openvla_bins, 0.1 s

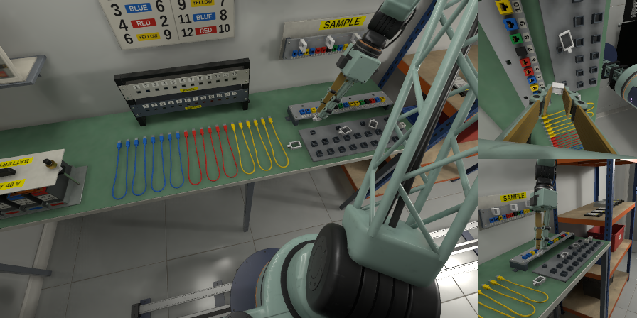R 349 -201 879, -32 66 68, -8 69 -72, 31. Base. Camera 1579, 0 -55 -84

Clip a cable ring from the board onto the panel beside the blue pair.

125 124 129 125 136 116 33 128 128 128
